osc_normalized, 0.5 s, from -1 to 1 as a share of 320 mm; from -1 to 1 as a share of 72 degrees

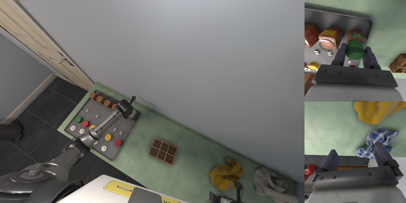R 50 -399 170, 0 0 -100, 0 -100 0, 94. L 371 224 93, 0 0 -100, -26 -96 0, 46. Base. Head 15 69. Camera 214 15 883, 35 9 -93, 26 -97 0

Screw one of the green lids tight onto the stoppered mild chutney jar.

[0.000, 0.000, 0.000, 0.000, 0.000, 0.000, -1.00, -0.001, 0.000, -0.001, 0.001, 0.000, -0.661, 0.23, 0.000, 0.000, 0.000, 0.000, 0.000]
